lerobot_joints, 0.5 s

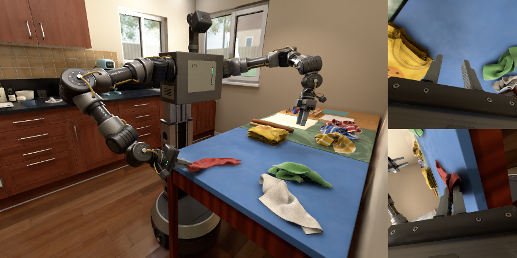R joints 65 77 -112 105 -4 36 -46, 400 -323 884, 21 89 -41, -9 -40 -91, 6. L joints 106 32 -115 84 -66 20 4, 599 261 1001, 2 -17 -99, 65 -75 14, 39. Torso joints 764. Base. Camera 905 -738 1266, -71 62 -33, 66 75 2
{"right_j1.pos": 64.7, "right_j2.pos": 76.9, "right_j3.pos": -111.6, "right_j4.pos": 105.4, "right_j5.pos": -4.2, "right_j6.pos": 36.0, "right_j7.pos": -45.8, "right_grip.pos": 5, "left_j1.pos": 106.1, "left_j2.pos": 32.3, "left_j3.pos": -114.8, "left_j4.pos": 84.3, "left_j5.pos": -66.5, "left_j6.pos": 20.1, "left_j7.pos": 4.1, "left_grip.pos": 35, "t1.pos": 763.8, "forward.pos": 0.0, "left.pos": 0.0, "turn_left.pos": 0.0}

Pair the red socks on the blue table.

{"right_j1.pos": 81.2, "right_j2.pos": 76.7, "right_j3.pos": -105.6, "right_j4.pos": 122.0, "right_j5.pos": -32.4, "right_j6.pos": 12.8, "right_j7.pos": -34.9, "right_grip.pos": 4, "left_j1.pos": 106.1, "left_j2.pos": 32.3, "left_j3.pos": -114.8, "left_j4.pos": 84.3, "left_j5.pos": -66.5, "left_j6.pos": 20.1, "left_j7.pos": 4.0, "left_grip.pos": 35, "t1.pos": 763.8, "forward.pos": 0.0, "left.pos": 0.0, "turn_left.pos": 0.0}
